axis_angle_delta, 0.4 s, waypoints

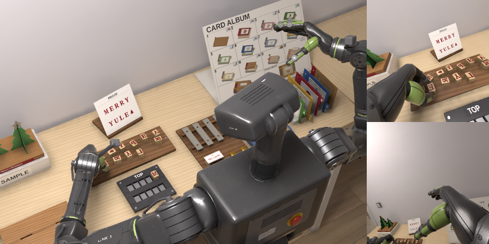R 360 -311 1271, 38 84 -40, 89 -22 40, 96, tips 15 -12 123, 21 106 124, 4 106 125, -13 107 122, -28 104 102. L 529 217 852, 3 -39 -92, -100 -6 -1, 10, tips 15 -28 124, 16 -63 126, 7 -43 69, -9 -40 61, -21 -40 56. Base. Camera -596 601 2373, 57 -35 -75, -50 -86 2

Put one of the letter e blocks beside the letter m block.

right position: 0.0 0.0 0.0; rotation: -0.31 -0.95 -0.03 0.1
left position: -2.3 -2.3 1.9; rotation: -1.00 -0.02 -0.02 0.5; gripper: 0.0; thumb: 0.1 -1.2 -0.3; index: 0.2 1.1 -0.3; middle: 0.0 0.0 -0.5; ring: -0.1 -0.1 -0.4; little: 0.0 -0.1 -0.3
base: 0.0 0.0 0.0
